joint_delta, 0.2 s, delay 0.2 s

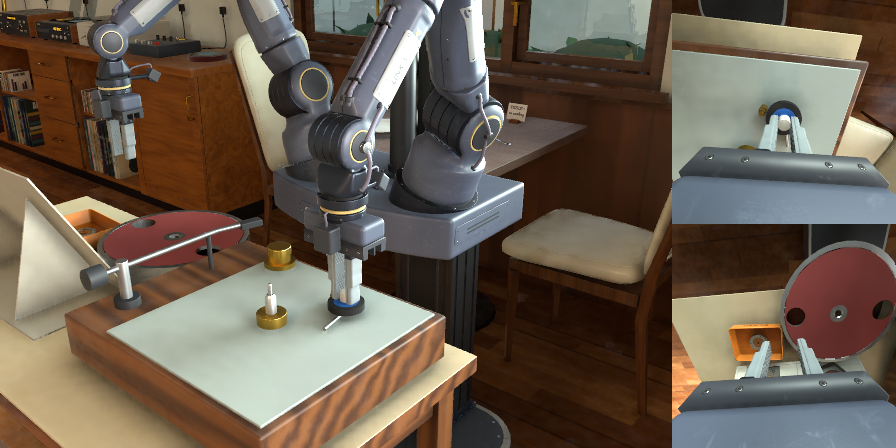R joints 13 12 -16 105 -18 54 -20, 371 -414 195, 0 0 -100, -1 100 0, 38. L joints -11 31 -21 108 -14 42 4, 438 258 119, 0 0 -100, -1 100 0, 17. Torso joints 524. Base. Camera 1108 873 593, -68 -64 -37, -68 74 -3

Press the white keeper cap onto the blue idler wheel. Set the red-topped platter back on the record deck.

R500499500501500500500500 L499501500501500498501519 B500500500
